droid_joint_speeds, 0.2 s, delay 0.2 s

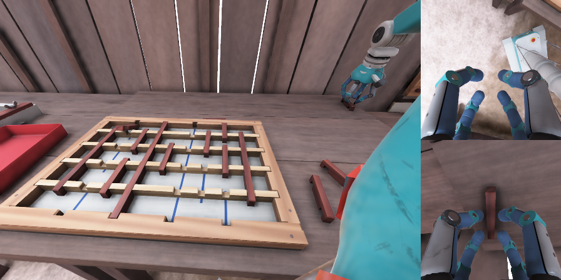R joints 8 92 -58 44 129 -48 -41, 185 -864 38, 5 -19 -98, 97 -23 9, 31, tips 0 -22 123, 22 0 123, 0 22 123, -22 0 123. L joints 80 79 -73 120 -81 85 -7, 389 303 226, -1 0 -100, 41 -91 0, 31, tips 0 22 123, 22 0 123, 0 -22 123, -22 0 123. Torso joints 492. Base. Head -43 38. Camera 139 -59 279, 58 -54 -61, -68 -73 0

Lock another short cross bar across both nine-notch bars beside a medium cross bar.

[0.00, -0.02, 0.00, -0.01, -0.02, 0.01, 0.01, 0.84, 0.000, 0.000, 0.000, 0.000, 0.000, 0.000, 0.000, 0.000, 0.000, 0.000, 0.000, 0.000, 0.00, 0.00, 0.00, 0.00, 0.00, 0.00, 0.00, 0.75, 0.000, 0.000, 0.000, 0.000, 0.000, 0.000, 0.000, 0.000, 0.000, 0.000, 0.000, 0.000, 0.000, 0.000, 0.000, 0.00, 0.00, 0.00]
